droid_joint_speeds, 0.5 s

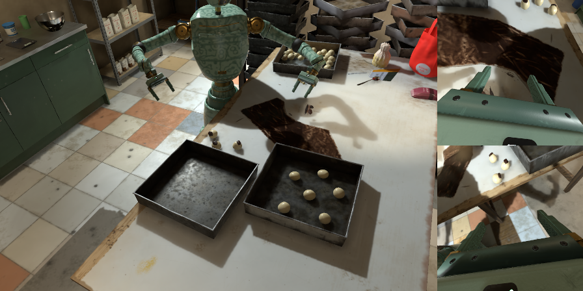R joints 33 75 -22 107 -99 62 -46, 529 -354 192, 51 51 -69, 71 -71 0, 110. L joints 32 63 -12 79 126 -83 144, 548 451 141, 47 -56 -68, -77 -64 0, 79. Torso joints 271. Base. Camera 2208 -31 1211, -76 -1 -66, 4 100 -6

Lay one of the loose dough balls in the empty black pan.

[0.00, 0.00, 0.00, -0.01, 0.00, 0.00, -0.01, 0.00, 0.01, 0.00, 0.00, 0.00, -0.01, 0.00, 0.00, 0.28, 0.000, 0.105, -0.160, 0.216]
